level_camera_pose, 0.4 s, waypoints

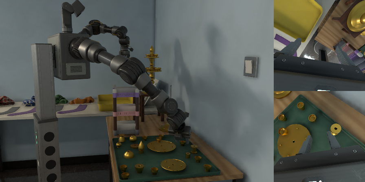R 245 471 1210, 27 77 58, 91 1 -42, 49. L -106 107 2026, 0 100 0, 51 0 -86, 110. Base. Camera 545, 0 16 99, 100 0 0
R561618553527577558591501458049 L473527756500600500551500414110 B500500500

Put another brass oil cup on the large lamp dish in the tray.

R574616531551577539560500420049
